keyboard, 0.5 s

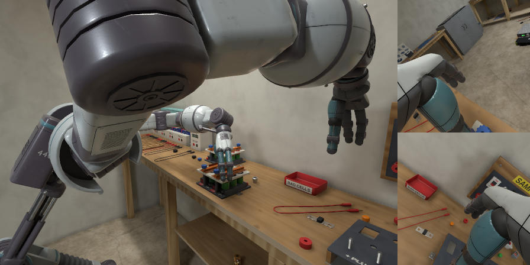R 377 153 552, 0 100 0, 78 0 62, 119, tips 21 -14 152, 30 130 154, 6 130 155. L 89 340 818, 1 98 -18, -7 18 98, 117, tips 18 13 152, 34 -124 155, 9 -124 155. Base. Camera 464, -1 20 98, 100 3 0

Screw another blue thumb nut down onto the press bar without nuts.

L> a31 f1 s3 x8 thumb 4 -3 1
